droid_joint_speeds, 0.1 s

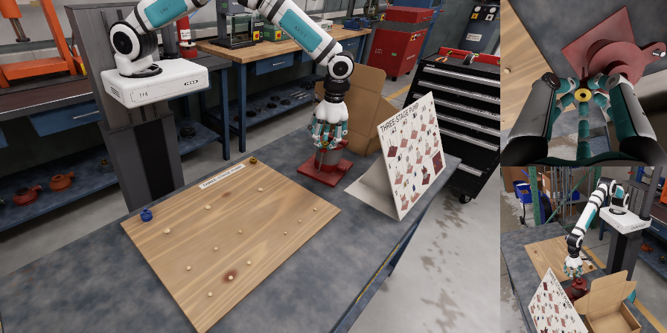R joints -31 54 70 0 55 17, 632 344 149, 0 0 -100, 97 24 0, 34, tips 0 -25 146, 23 -8 146, 15 20 146, -15 20 147, -24 -8 147. Torso joints 786. Base. Camera 1030 -377 609, -59 56 -59, 68 73 1

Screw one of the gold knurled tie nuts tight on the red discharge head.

[0.01, 0.01, -0.01, 0.01, 0.00, -1.97, 0.78, 0.000, 0.000, 0.000, 0.000, 0.000, 0.000, 0.000, 0.000, 0.000, 0.000, 0.000, 0.000, 0.000, 0.000, 0.000, 0.000, 0.000, 0.000, 0.00]
